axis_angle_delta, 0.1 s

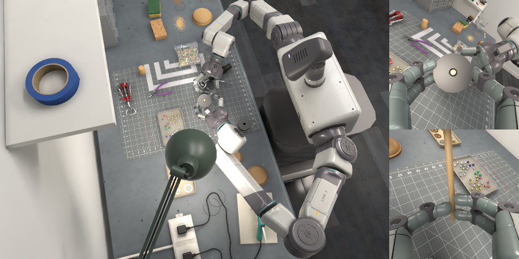R 528 -153 105, 54 61 -58, 83 -48 28, 2, tips 0 -12 129, 12 7 131, -12 7 131. L 535 -76 191, 17 -90 -40, -84 -35 41, 48, tips 0 32 145, 12 -33 147, -12 -33 146. Camera 699 396 1222, -8 -33 -94, -97 23 1

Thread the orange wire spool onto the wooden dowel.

right position: 0.0 0.0 0.0; gripper: 0.0; thumb: 0.0 0.9 -0.7; index: 0.0 -0.6 -0.3; middle: 0.0 -0.5 -0.2
left position: -0.3 -1.7 -2.1; rotation: -0.29 -0.36 0.89 0.1; gripper: 3.4; thumb: 0.0 -1.1 -0.3; index: 0.0 1.3 -0.2; middle: 0.0 0.6 -0.1
